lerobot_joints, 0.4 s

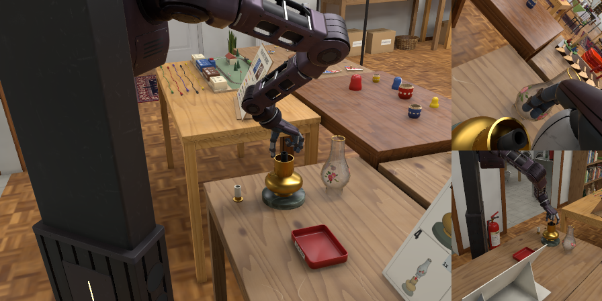R joints 63 47 -119 106 19 -77 136, 409 -242 160, 0 0 -100, 73 -69 0, 64, tips 12 2 105, 20 79 106, 6 79 106, -9 34 55, -18 33 50. Torso joints 858. Base. Camera -606 -554 684, 80 40 -44, 42 -90 -5
{"j1.pos": 62.7, "j2.pos": 46.8, "j3.pos": -118.9, "j4.pos": 106.1, "j5.pos": 19.2, "j6.pos": -76.6, "j7.pos": 135.5, "grip.pos": 80, "thumb_x.pos": 12.4, "thumb_y.pos": 2.3, "thumb_z.pos": 105.1, "index_x.pos": 20.0, "index_y.pos": 78.9, "index_z.pos": 106.2, "middle_x.pos": 5.5, "middle_y.pos": 79.2, "middle_z.pos": 105.7, "ring_x.pos": -8.6, "ring_y.pos": 34.3, "ring_z.pos": 55.1, "little_x.pos": -17.7, "little_y.pos": 32.9, "little_z.pos": 49.7, "t1.pos": 857.9, "forward.pos": 0.0, "left.pos": 0.0, "turn_left.pos": 0.0}

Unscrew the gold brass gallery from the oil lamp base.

{"j1.pos": 59.4, "j2.pos": 43.2, "j3.pos": -120.3, "j4.pos": 98.9, "j5.pos": 17.4, "j6.pos": -72.8, "j7.pos": 138.1, "grip.pos": 77, "thumb_x.pos": 12.8, "thumb_y.pos": -0.6, "thumb_z.pos": 104.2, "index_x.pos": 20.0, "index_y.pos": 78.5, "index_z.pos": 105.3, "middle_x.pos": 5.5, "middle_y.pos": 79.0, "middle_z.pos": 105.4, "ring_x.pos": -8.6, "ring_y.pos": 33.3, "ring_z.pos": 55.1, "little_x.pos": -18.0, "little_y.pos": 32.9, "little_z.pos": 50.7, "t1.pos": 858.3, "forward.pos": 0.0, "left.pos": 0.0, "turn_left.pos": 0.0}
